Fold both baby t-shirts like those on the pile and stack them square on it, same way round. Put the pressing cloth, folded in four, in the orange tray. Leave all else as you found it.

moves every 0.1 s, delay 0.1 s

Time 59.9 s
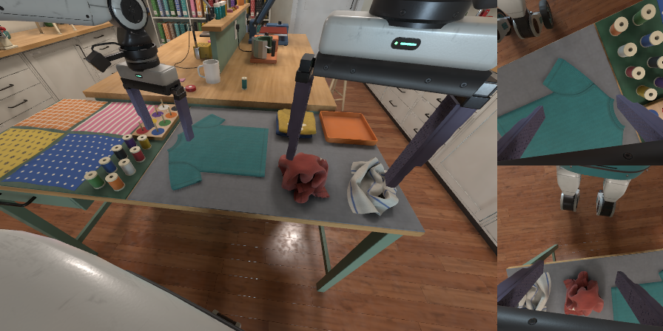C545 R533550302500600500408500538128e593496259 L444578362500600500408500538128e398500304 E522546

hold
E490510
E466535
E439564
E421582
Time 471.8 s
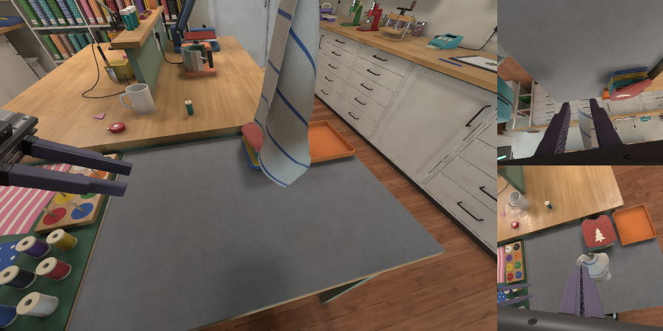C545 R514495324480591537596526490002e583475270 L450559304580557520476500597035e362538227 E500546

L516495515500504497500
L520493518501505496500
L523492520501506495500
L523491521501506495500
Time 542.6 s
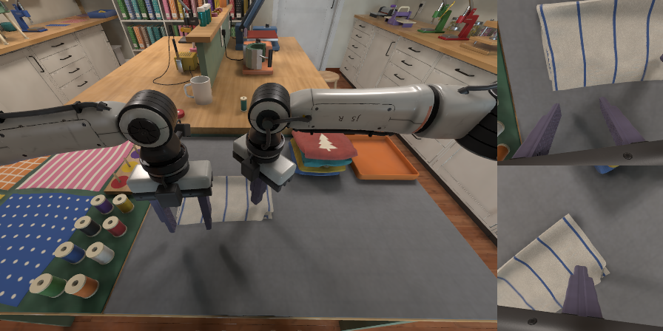C545 R504605323495600504570506429000e580532304 L467603303500600492600500507069e394540291 E500546

R500506500 L500510498500505500500
R500505500 L500508498500504500500
hold
hold
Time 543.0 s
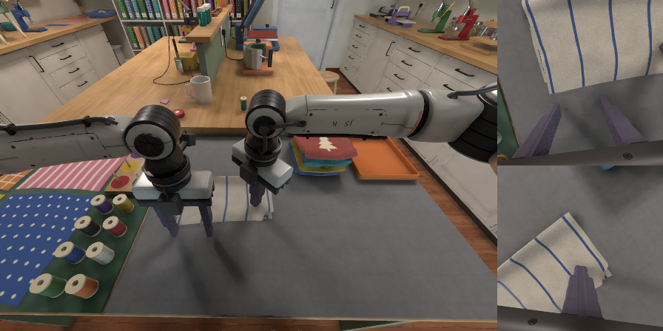C545 R504607323496600503570505429000e580533304 L467607302500600491600500500069e394542291 E500546

R500500500
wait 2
R502500498
R504500496 L499501501
R506500494
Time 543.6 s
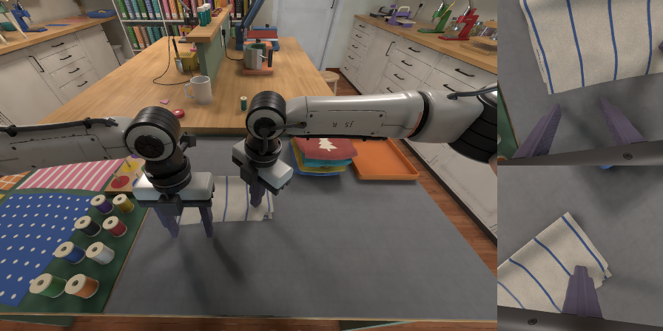C545 R505607322496600503570505429000e581533304 L467607302500600491600500500069e393541291 E500546

R508501493 L500502500
R508501493 L500502500
R508501492 L500502501
R507500492
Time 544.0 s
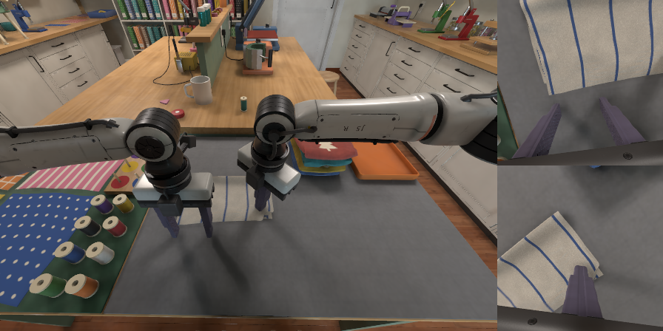C545 R508608319496600504570505429000e585533302 L467607302500600491600500500069e393542291 E500546

R507500493500500499500 L500501500
R508501493 L500502500
R508501492
R507500493 L500501501
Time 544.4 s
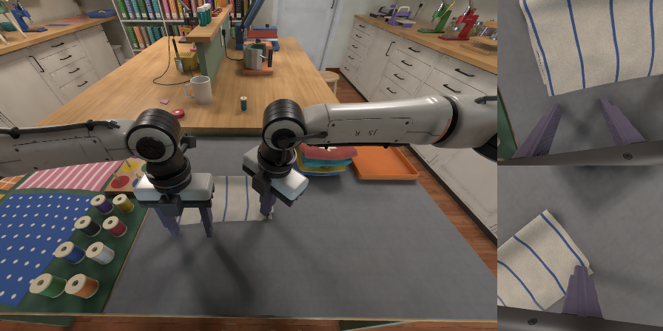C545 R512608316497600504570505429000e588533301 L467608302500600491600500500069e393542291 E500546

R505500495 L500501501
hold
hold
hold
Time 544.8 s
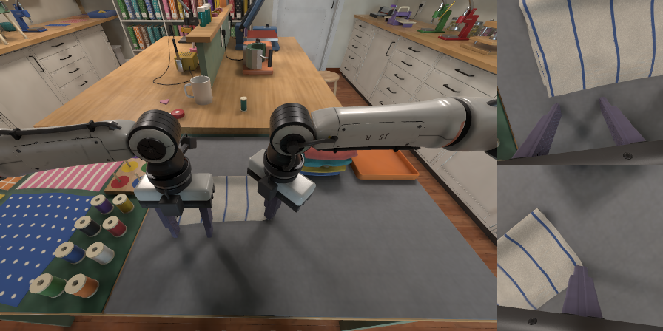C545 R513608314497600504570505429000e589533301 L467608302500600491600500500069e393542291 E500546

hold
R500501500 L500501500
R500502500
L500501500
R500501500 L500501500
R500501500 L500502499
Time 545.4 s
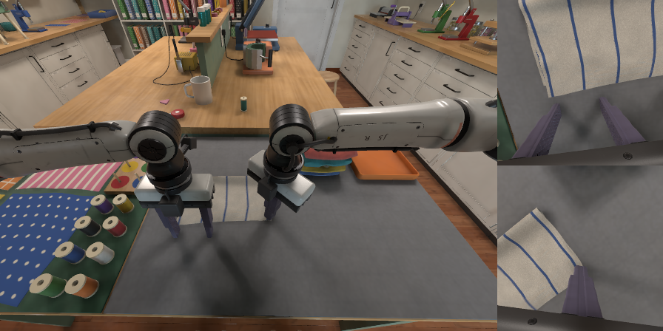C545 R513608314497600504571505429000e589533301 L467609302500600491600500500069e393543291 E500546

R500502500
L500501500
R500501500 L500501501
R500501500 L500502503
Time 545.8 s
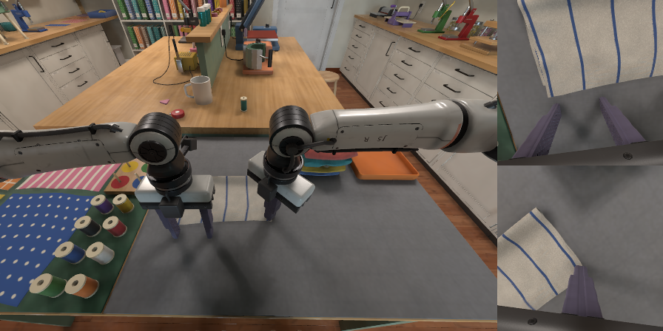C545 R513609314497600504570505429000e589533301 L467609302500600491600500500069e393543291 E500546

R500502500 L500502504
L500502505
L500502506
R500502500 L500501506
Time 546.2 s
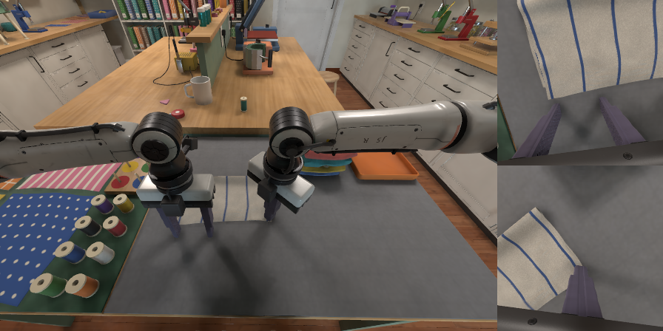C545 R513609314497600504570505429000e589534301 L467610304500600491600500500069e394543292 E500546

L500501506
R500501500 L500501506
L500501507
L500501507
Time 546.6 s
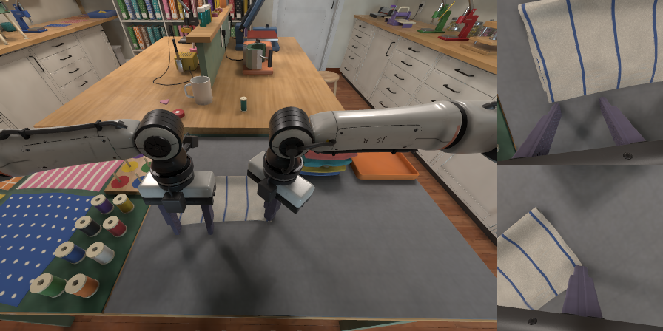C545 R513609314497600504570505429000e589534301 L467610305500600491600500500069e394543292 E500546

L500501507
L500501506
L500501506
L500502506
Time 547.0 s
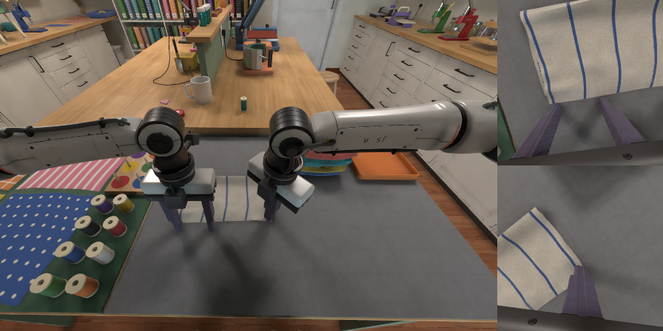C545 R513609314497600504571505429000e589534301 L467610307500600491600500500069e395543292 E500546

L500501506
L499501506
L500501505
hold
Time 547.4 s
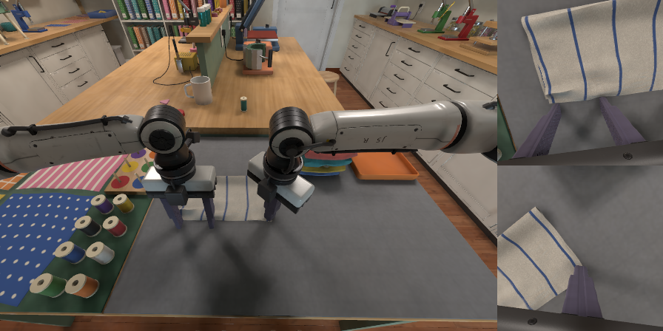C545 R513609314497600504571505429000e589534301 L467610309500600491600500500069e395543292 E500546

hold
hold
L500500501501500500500
L500500501502500500497
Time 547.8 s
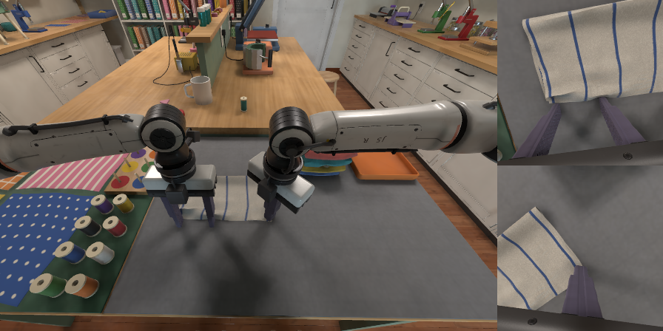C545 R513609314497600504571505429000e589534301 L467610310500600492600500500069e395543292 E500546

L499499501503500500500
L498498502504500500494
L498498502504501500500
L498498502504501500492
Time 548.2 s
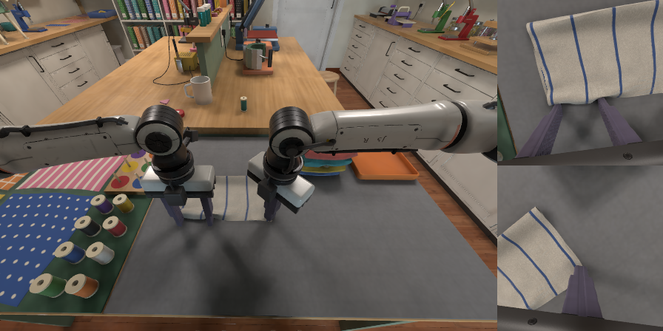C545 R513609314497600504571505429000e589534301 L466609310500600497600500500063e394542291 E500546

L497499505503500500500
L496500509502500500494
L495500514500500500500
L495500517500500500497
